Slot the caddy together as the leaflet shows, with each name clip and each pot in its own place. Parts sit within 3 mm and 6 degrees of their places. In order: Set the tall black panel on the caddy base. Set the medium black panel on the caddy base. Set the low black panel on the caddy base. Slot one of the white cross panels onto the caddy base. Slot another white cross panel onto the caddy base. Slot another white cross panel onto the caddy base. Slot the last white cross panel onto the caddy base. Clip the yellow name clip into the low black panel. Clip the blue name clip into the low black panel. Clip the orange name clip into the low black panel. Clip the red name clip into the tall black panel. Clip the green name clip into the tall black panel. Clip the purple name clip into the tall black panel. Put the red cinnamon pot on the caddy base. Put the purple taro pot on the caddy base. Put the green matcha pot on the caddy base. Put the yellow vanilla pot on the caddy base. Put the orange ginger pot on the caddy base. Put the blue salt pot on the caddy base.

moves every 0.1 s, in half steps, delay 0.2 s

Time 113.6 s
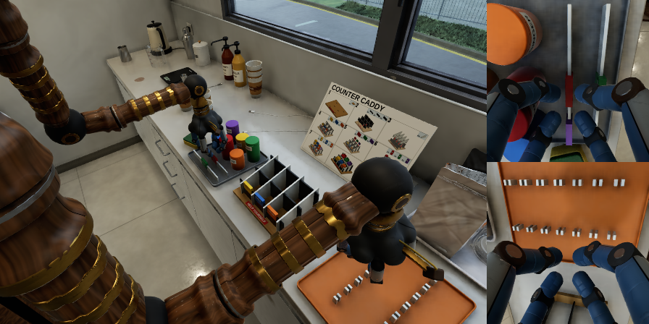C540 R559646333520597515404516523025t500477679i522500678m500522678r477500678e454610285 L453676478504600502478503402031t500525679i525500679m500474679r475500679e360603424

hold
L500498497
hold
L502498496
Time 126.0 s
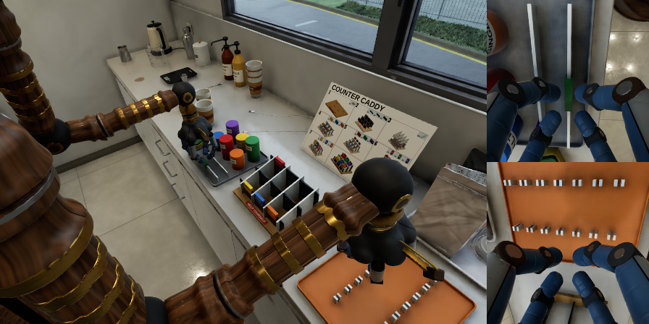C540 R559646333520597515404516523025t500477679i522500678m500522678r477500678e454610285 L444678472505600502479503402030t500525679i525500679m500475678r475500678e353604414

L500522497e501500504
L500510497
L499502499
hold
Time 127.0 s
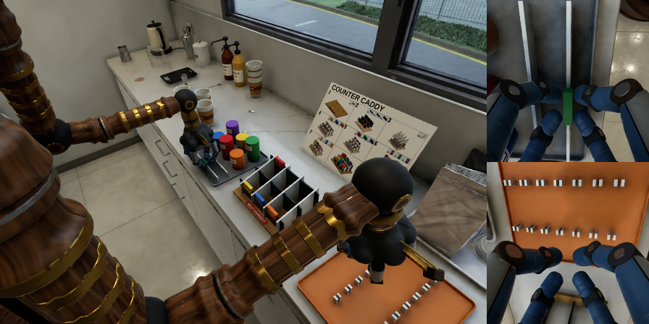C540 R559646333520597515404516523025t500477679i522500678m500522678r477500678e454611285 L444684472505600502479503402025t500522679i523500679m500477679r477500678e353604414

Lt500495500i495500500m500504500r504500500
Lt500501500i499500500m500505500r504500500
Lt500498499i498501499m499502499r501500499
L499496499t500495497i495501497m499505497r504500497
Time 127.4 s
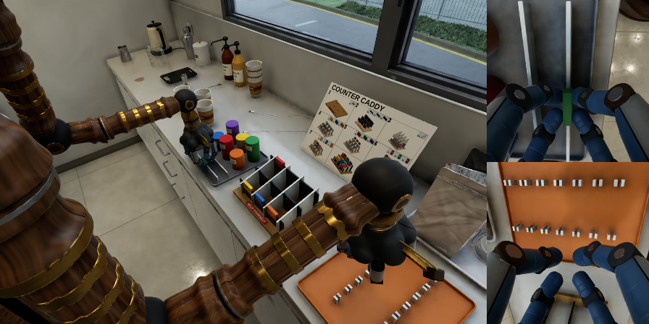C540 R559646333520597515404516523025t500477679i522500678m500522678r477500678e454611285 L444684472505600502479503402018t500518680i519499679m501480679r481500679e353604414

L499482499m499503497r503499498
L502466496
L520452487t500497498
L544446474i496502498m499504499
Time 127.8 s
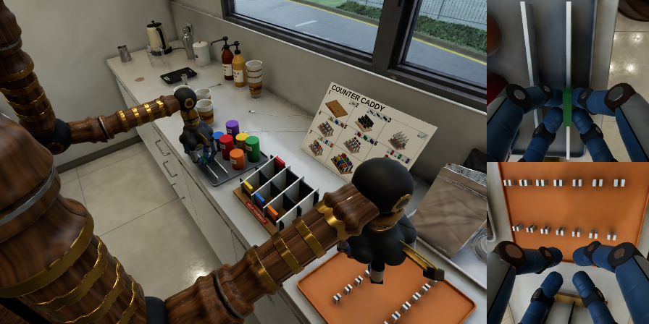C540 R559646333520597515404516523025t500477679i522500678m500522678r477500678e454611285 L444682472505600502479503402016t500518679i518499679m501482678r482501678e353604414

L565448462t500497499e554516491
L578454455e570518485
L586458451e585520474
L586460451
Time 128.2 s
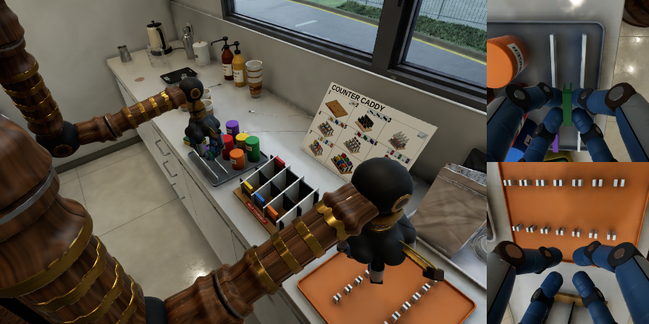C540 R559646333520597515404516523025t500477679i522500678m500522678r477500678e454611285 L455671466505600502479503402016t500518679i518499678m501482679r482501678e359606413

L584464450
L584466450
L586466448i496504498r503498498
L586468448
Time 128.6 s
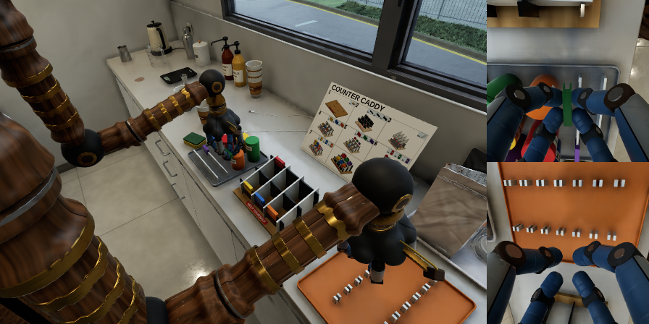C540 R560646333520597515404516523025t500477679i522500678m500522678r477500678e454611285 L474662455505600502479503402016t500518679i518499678m501482679r482501678e379610405

L587470450
L588472451
L588476451e600472438
L588478451
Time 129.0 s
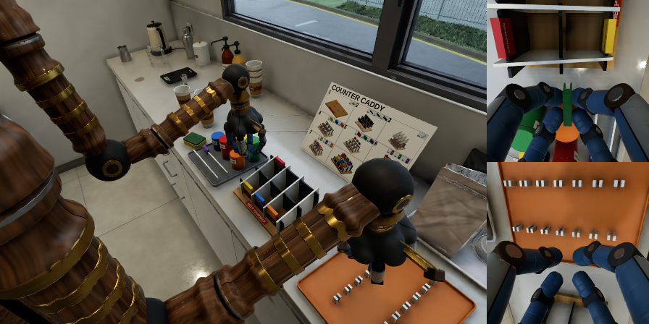C540 R560646333520597515404516523025t500477679i522500678m500522678r477500678e454611285 L494656445505600502479503402016t500518679i518499678m501482679r482501678e403609388

L589482449
L587488450
L581498455m498503498r502497499
L570508460
